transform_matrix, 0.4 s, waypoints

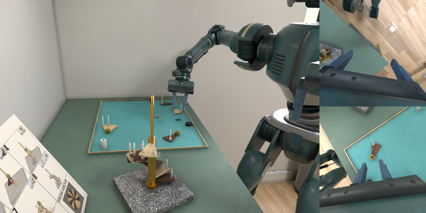R 268 -388 114, 40 30 -86, 62 -79 1, 35. L 378 174 292, 0 0 -100, 0 100 0, 110. Base. Camera 936 307 504, -59 -72 -37, -78 62 2
right matrix: 0.677 0.618 0.400 0.268 0.537 -0.786 0.305 -0.388 0.503 0.009 -0.864 0.114; gripper: 0.035
left matrix: -1.000 -0.001 0.001 0.378 -0.001 1.000 -0.001 0.174 -0.001 -0.001 -1.000 0.292; gripper: 0.110
base: 0.000 0.000 0.000

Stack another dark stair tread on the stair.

right matrix: 0.679 0.618 0.396 0.258 0.538 -0.786 0.305 -0.392 0.500 0.006 -0.866 0.109
left matrix: -1.000 -0.001 0.001 0.379 -0.001 1.000 0.000 0.174 -0.001 0.000 -1.000 0.292
